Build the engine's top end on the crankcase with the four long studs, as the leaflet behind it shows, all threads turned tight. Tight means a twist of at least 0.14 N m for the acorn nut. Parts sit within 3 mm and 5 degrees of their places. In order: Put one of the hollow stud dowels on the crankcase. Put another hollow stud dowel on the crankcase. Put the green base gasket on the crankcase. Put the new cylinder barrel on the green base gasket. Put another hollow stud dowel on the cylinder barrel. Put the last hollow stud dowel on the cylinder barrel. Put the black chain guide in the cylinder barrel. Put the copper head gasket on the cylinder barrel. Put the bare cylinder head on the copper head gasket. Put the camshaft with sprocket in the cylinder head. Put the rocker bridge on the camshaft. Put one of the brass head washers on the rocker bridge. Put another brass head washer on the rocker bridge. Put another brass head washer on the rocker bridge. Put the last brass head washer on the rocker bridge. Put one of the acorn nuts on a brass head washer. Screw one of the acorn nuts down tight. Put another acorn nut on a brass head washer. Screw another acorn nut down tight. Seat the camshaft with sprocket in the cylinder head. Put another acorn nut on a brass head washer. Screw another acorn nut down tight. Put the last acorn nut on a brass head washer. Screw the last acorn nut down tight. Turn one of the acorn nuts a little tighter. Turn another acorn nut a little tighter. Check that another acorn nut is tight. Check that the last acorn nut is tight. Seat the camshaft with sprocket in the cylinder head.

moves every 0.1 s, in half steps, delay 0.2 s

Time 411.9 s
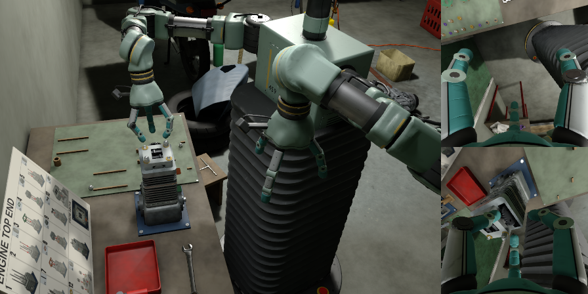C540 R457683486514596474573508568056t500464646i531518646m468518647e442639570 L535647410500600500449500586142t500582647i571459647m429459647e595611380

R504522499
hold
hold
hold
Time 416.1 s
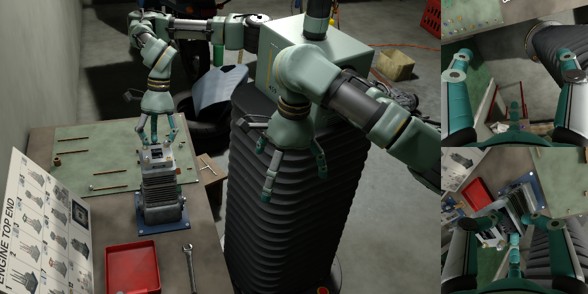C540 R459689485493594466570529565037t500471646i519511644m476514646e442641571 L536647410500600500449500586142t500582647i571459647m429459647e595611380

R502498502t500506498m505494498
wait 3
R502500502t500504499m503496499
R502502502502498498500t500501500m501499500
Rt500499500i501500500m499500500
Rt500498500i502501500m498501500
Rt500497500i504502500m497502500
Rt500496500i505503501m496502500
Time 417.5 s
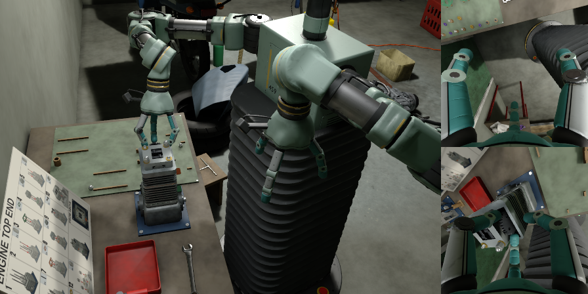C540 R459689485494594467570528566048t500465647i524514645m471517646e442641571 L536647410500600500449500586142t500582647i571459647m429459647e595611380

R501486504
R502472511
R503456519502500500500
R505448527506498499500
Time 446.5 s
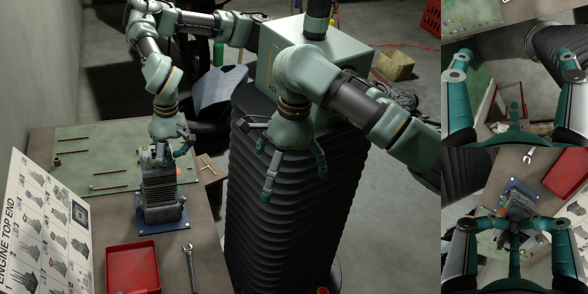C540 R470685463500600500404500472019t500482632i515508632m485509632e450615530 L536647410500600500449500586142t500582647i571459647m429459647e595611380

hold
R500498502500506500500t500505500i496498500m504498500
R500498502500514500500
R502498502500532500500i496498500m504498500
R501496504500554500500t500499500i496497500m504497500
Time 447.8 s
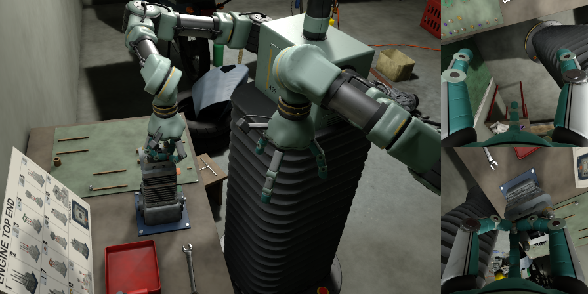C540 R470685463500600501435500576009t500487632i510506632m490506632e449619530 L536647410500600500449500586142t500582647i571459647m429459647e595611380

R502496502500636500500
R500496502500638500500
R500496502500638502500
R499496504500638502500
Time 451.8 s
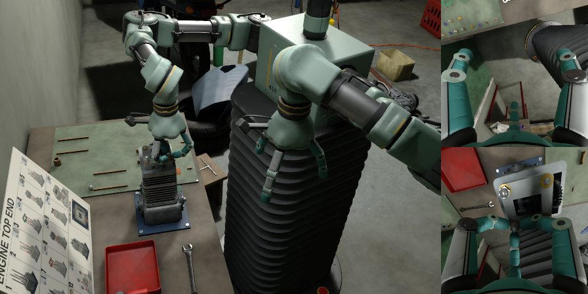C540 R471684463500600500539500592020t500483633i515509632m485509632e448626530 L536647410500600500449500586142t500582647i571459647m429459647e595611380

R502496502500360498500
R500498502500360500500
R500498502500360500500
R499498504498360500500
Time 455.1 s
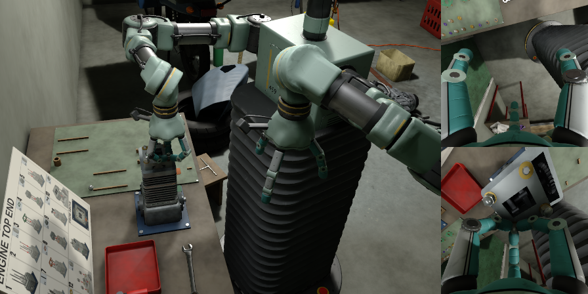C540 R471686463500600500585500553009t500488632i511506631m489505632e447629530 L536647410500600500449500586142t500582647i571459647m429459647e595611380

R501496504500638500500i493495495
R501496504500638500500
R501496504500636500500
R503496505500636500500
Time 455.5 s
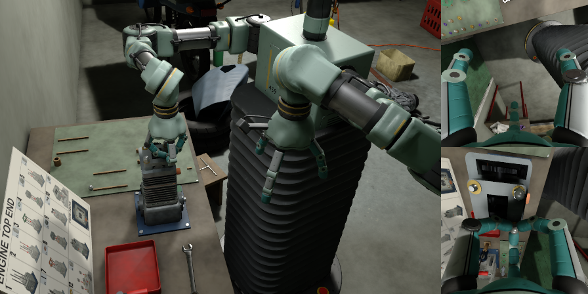C540 R470686463500600500596500471009t500488632i510507631m489505632e447636529 L536647410500600500449500586142t500582647i571459647m429459647e595611380

R503496505500636500500
R501496504500632500500e507542487
R501496504500616500500
R503496505500592500500
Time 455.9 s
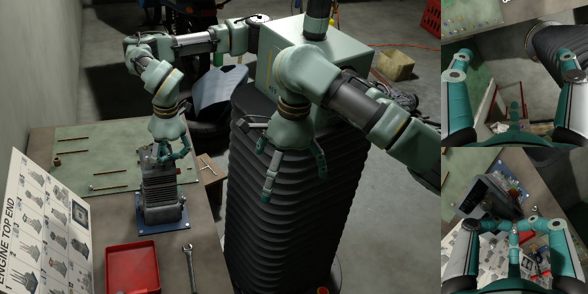C540 R470686463500600500540500408009t500488632i510507632m489505632e447642528 L536647410500600500449500586142t500582647i571459647m429459647e594611380

R503496505500556500500
hold
hold
hold
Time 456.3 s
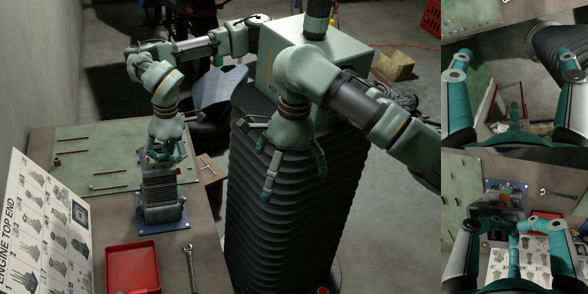C540 R470686463500600500480500402009t500488632i510507632m489506632e448647526 L536647410500600500449500586142t500582647i571459647m429459647e595611380

R501496504500496500500t500504497i495495495m507497495
R499494504500490500500t500501499i498498499m503499499
R499492504500478500500t500499500i501500500m499500500
R501492504500460500500t500498500i502501500m498501500
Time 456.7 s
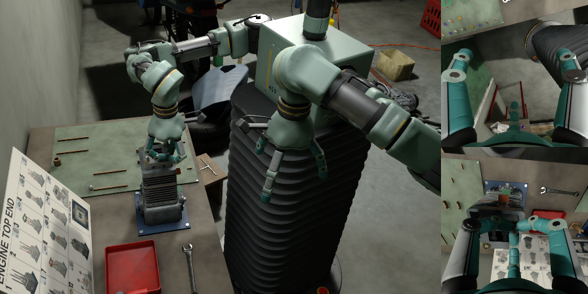C540 R470686463500600500478500402009t500488632i511507632m489506632e448648526 L536647410500600500449500586142t500582647i571459647m429459647e595611380

R501490504498424500500t500497500i502501500m497502500
R500490502498390500500t500496500i502501500
R500492502498368500500t500497500i502501500m498501500
R500496502500362500500
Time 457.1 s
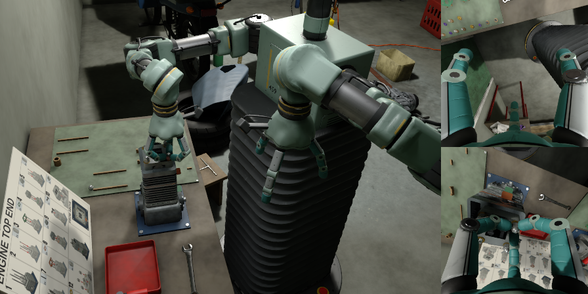C540 R470685463500600500511500401014t500485632i513508632m486507632e448645527 L536647410500600500449500586142t500582647i571459647m429459647e595611380

R502498502500360500500t500499500m499501500
R502498502500360500500i501500500
R502496502498360500500
R501496504498360500500t500499501i501500500e502468502
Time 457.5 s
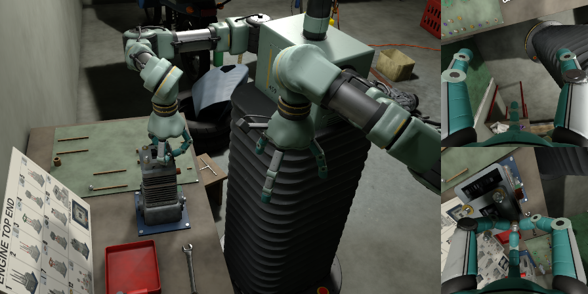C540 R470684463500600500583500444018t500483632i514509632m485508632e447637528 L536647410500600500449500586142t500582647i571459647m429459647e595611380

R501496504500360500500m500501500
R501498504500360500500
R502496502500360500500
R502498502498360500500
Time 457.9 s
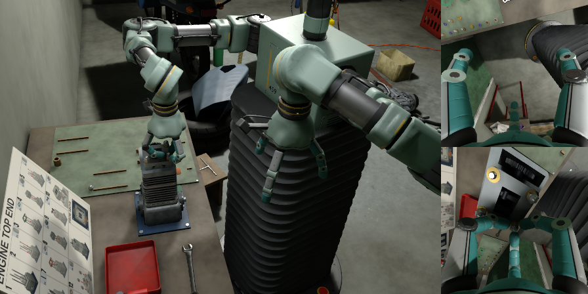C540 R470684463500600500596500528020t500482633i515509632m485509632e447631529 L536647410500600500449500586142t500582647i571459647m429459647e595611380

R502498502498360500500
R501498504500360500500e504478499
R501496504500360500500
R502496502500360500500
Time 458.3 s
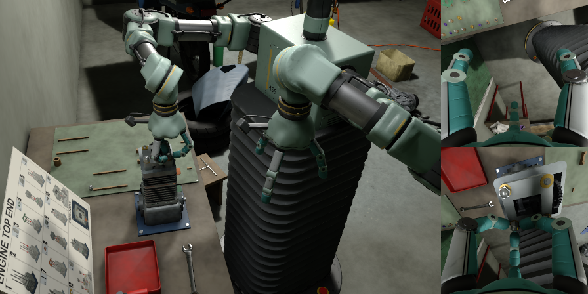C540 R470684463500600500539500592020t500482633i515509632m485509632e448624530 L536647410500600500449500586142t500582647i571459647m429459647e595611380

R502498502500360500500
R502498502500360500500
R499498504500360498500
R499498504500360498500
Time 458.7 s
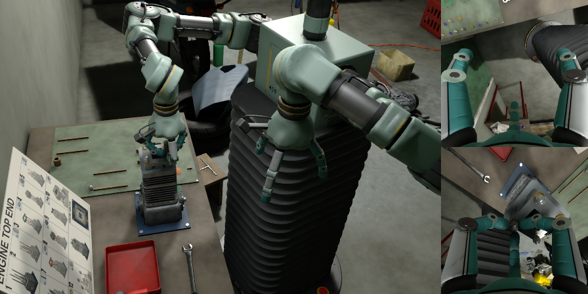C540 R470684463500600500454500589020t500482633i515509632m485509632e449620530 L536647410500600500449500586142t500582647i571459647m429459647e594611380

R499500504500360500500
R501500504498364500500
R502502502498384500500
R502504502500414500500
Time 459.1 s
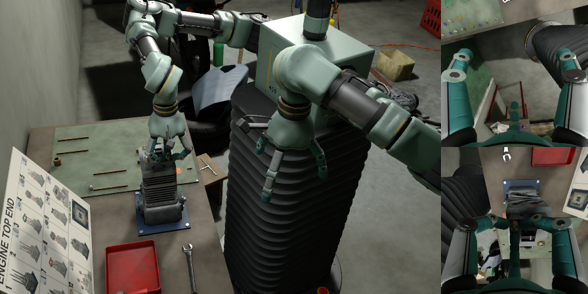C540 R470685463500600500402500521020t500482633i515509632m485509632e450616530 L536647410500600500449500586142t500582647i571459647m429459647e595611380

R500502502500450500500
R499500504
hold
R501498504
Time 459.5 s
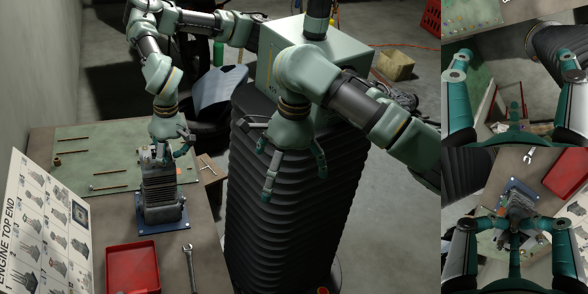C540 R470685463500600500404500471020t500482633i515509632m485509632e450614530 L536647410500600500449500586142t500582647i571459647m429459647e595611380

hold
Rt500504500i497498500m503498500
R502498502500506500500t500505500i496497500m504497500
R501500504500514500500t500505500
R501500504500532500500t500505500i496498500m504497500e496514499
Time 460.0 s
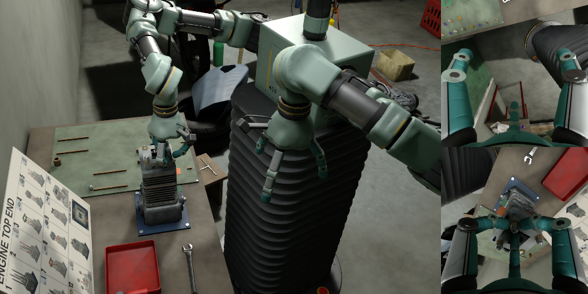C540 R470685463500600500404500471017t500484633i514508633m486508633e450614530 L536647410500600500449500586142t500582647i571459647m429459647e595611380

R501500504500554500500t500499500i500501500m504498500
R499498504500588500500t500500499i499500499m501500499
R499498504500616500500t500503498i495497497m504498497
R502498502500634500500t500507496i491495494m506496494
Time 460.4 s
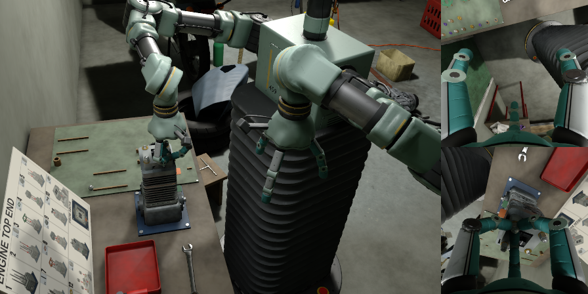C540 R470686463500600500400500495011t500486633i513507633m489506633e450615530 L536647410500600500448500586142t500582647i571459647m429459647e595611380

R502498502500640502500t500508495i489494493m508495494
R502498502500642502500t500508495m508495494
R499498504500640500500e494528497
R499496504500640500500
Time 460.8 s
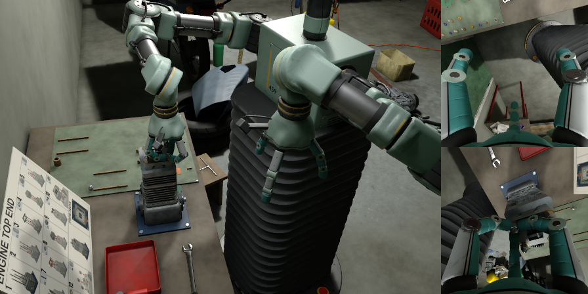C540 R470686463500600500428500570009t500487632i511506632m490505632e449618530 L536647410500600500449500586142t500582647i571459647m429459647e594611380

R499496504500640500500
R499496504500642502500
R499498504500642502500e494536499
R499496504500642500500
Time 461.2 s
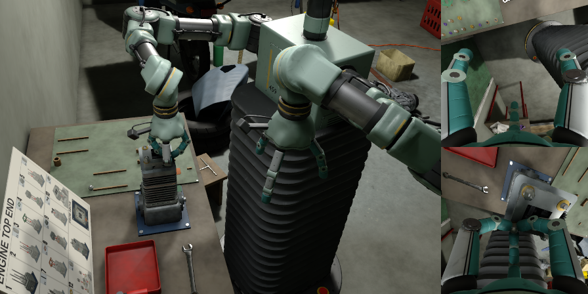C540 R471686463500600500508500600008t500487632i510506632m489505632e448623530 L536647410500600500448500586142t500582647i571459647m429459647e594611380

R499496504500640500500i493494494
R499496504500640500500
R499496504500640500500
R501498506500642500500
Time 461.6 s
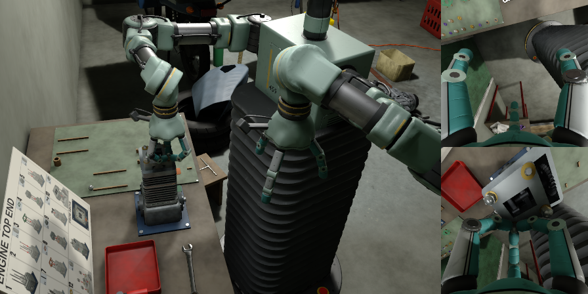C540 R471686463500600500583500556008t500488632i510507632m489505632e447629530 L536647410500600500449500586142t500582647i571459647m429459647e594611380

R501496506500642500500
R501496506500640500500i494493494m510495493
R501496506500640500500
R501496506502640500500e504542489 Le498502500
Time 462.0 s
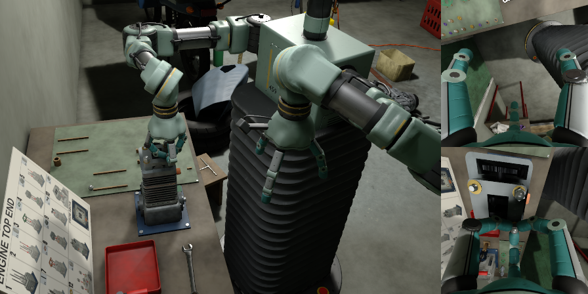C540 R470686463500600500596500471008t500488632i510507632m489506632e447634529 L536647410500600500449500586142t500582647i571459647m429459647e594611380

R501496506502638500500
R501496504500620500500
R501496504500594500500
R501496504500556500500
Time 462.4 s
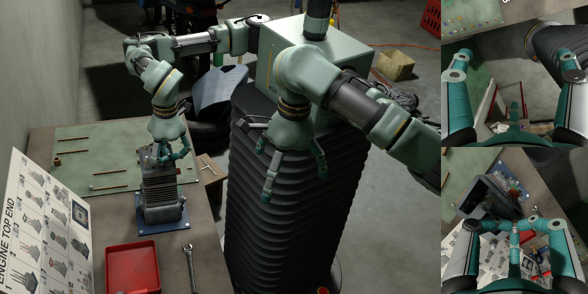C540 R470686463500600500540500408008t500489632i511507632m490506632e447642528 L536647410500600500449500586142t500582647i571459647m429459647e594611380

hold
hold
hold
R501496504500496500500t500505497i494494495m507496495
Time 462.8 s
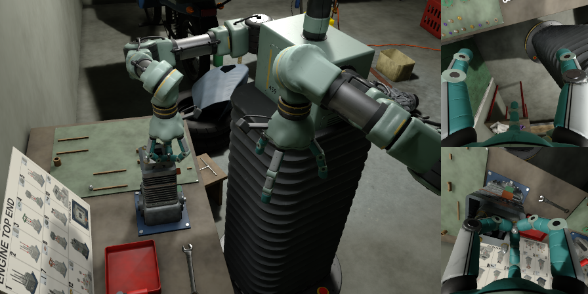C540 R470686463500600500507500400009t500488632i511507632m490506632e448645527 L536647410500600500449500586142t500582647i571459647m429459647e594611380

R501494504500490500500t500502499i498498499m502498499
R501494504500478500500t500499500i501500500m499500500
R501492504500460500500t500498500i502501500m498501500
R501490504498430500500t500496499i503501499m497502499
R502490502498400500500t500496499i503502499m497502499
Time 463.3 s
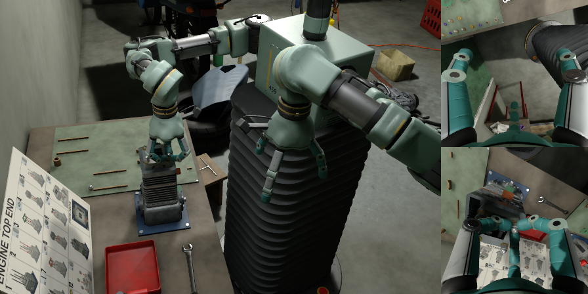C540 R470686463500600500513500401010t500488633i512507633m489506633e448644527 L536647410500600500449500586142t500582647i571459647m429459647e594611380

R502492502498382500500t500497500
R502494502500376500500t500498500i501501500
R502496502500376500500m499501501
R502498502500374500500
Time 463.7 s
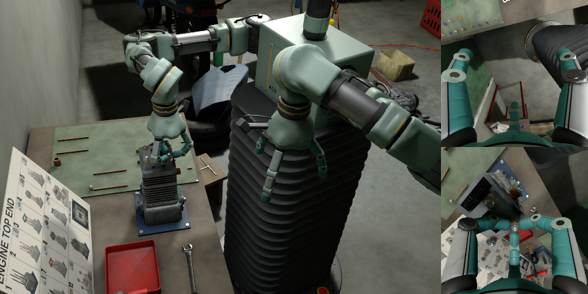C540 R470684463500600500562500422018t500484632i515509632m486508632e447639528 L536647410500600500449500586142t500582647i571459647m429459647e594611380

R502498502498374500500t500499501
R501498504498374500500m499500500e502476500
R501498504500376500500
R501496504500376500500
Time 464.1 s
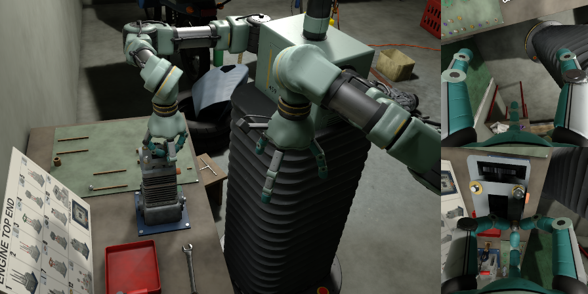C540 R470684463500600500599500490019t500483632i515509632m485509633e447632529 L536647410500600500448500586142t500582647i571459647m429459647e595611380

R502496502500376500500
R502496502498374500500
R502500502498374500500
R501502504500378500500
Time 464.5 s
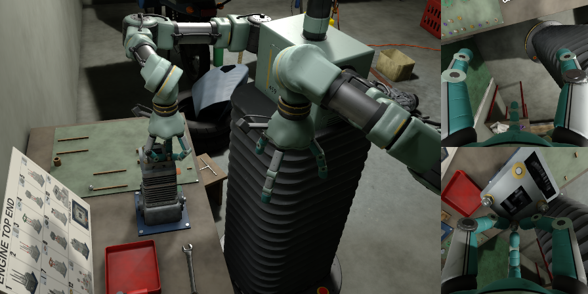C540 R470684463500600500578500563020t500482633i515509632m484509632e448627530 L536647410500600500449500586142t500582647i571459647m429459647e595611380

R501504504500396500500
R502504502500418500500
R502504502500452500500
R502500502500478500500
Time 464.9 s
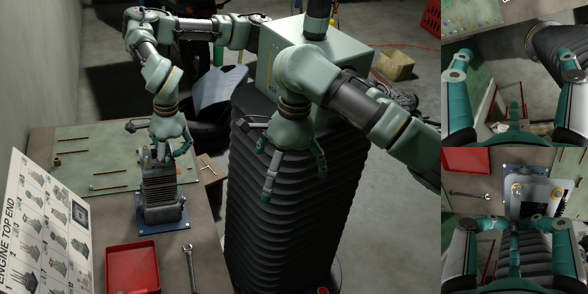C540 R470685463500600500514500599020t500482633i515509632m484509632e448623530 L536647410500600500449500586142t500582647i571459647m429459647e595611380

hold
hold
hold
Rt500505500i496498501m504498500
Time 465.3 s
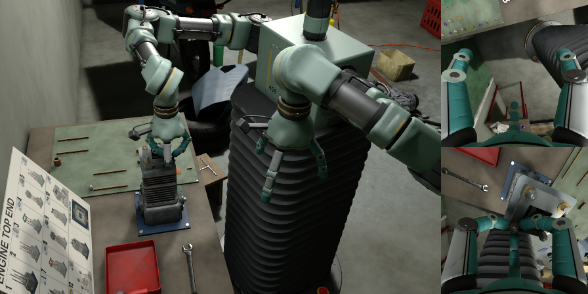C540 R471686463500600500492500600020t500482633i515509632m484509632e448622530 L536647410500600500449500586142t500582647i571459647m429459647e595611380

hold
Rt500505500i496498500m504498500
Rt500505500i495497500m504497500
Rt500499499i498498499m504497500
Ri500500499m502499500
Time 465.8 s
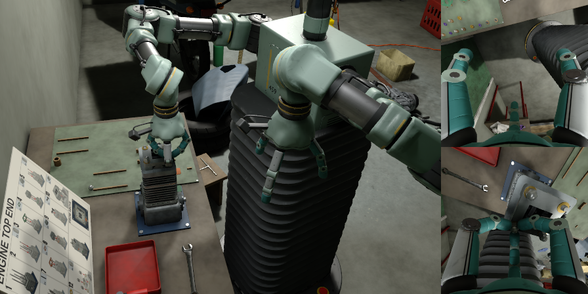C540 R471686463500600500492500600013t500486633i512507633m488507633e448622530 L536647410500600500449500586142t500582647i571459647m429459647e595611380

Rt500511492i486492488m513493489
R499498504t500521484i475486475m523487475
Rt500523483i473485472m525486472
Rt500520484i476485475m524487474
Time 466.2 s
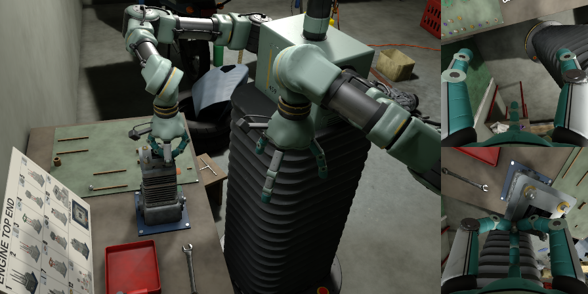C540 R471686463500600500492500600009t500486632i511506632m490506633e448622530 L536647410500600500449500586142t500582647i571459647m429459647e595611380

R501496504498512500500
R501496504500532500500t500522482i474483471m526485470
R501496504500550500500e496520499
R501496504500558500500t500520484i476484475m524486474
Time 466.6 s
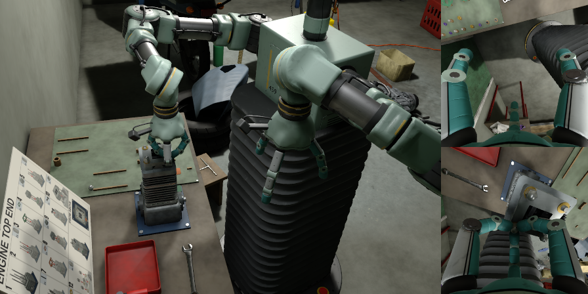C540 R471686463500600500494500600008t500488632i510507632m490506632e448622530 L536647410500600500448500586142t500582647i571459647m429459647e595611380

R501496504500560500500t500522481i474483470m526485469
R501496504500560500500t500523480i473482468m527484467
R501496504500562500500t500525477i471481463m529483462
R501496504500562500500
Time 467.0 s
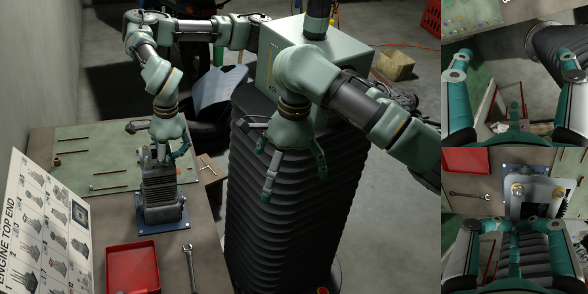C540 R471686463500600500527500596008t500488632i510507632m490506632e448625530 L536647410500600500449500586142t500582647i571459647m429459647e594611380

R501496504500562500500
R501496504500560500500
R501496504500560500500
R501496504500560500500
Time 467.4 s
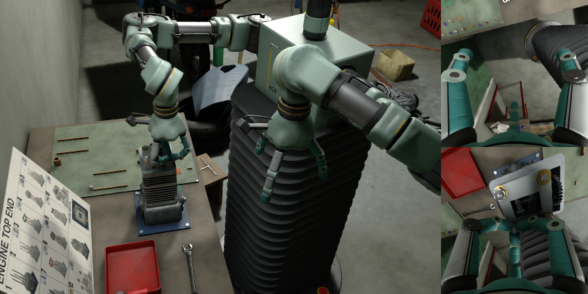C540 R471686463500600500561500579008t500488632i510507632m490506632e447627530 L536647410500600500449500586142t500582647i571459647m429459647e594611380

R501496504500560500500
R501496504500560500500
R501496504500560500500
R501496504500562500500
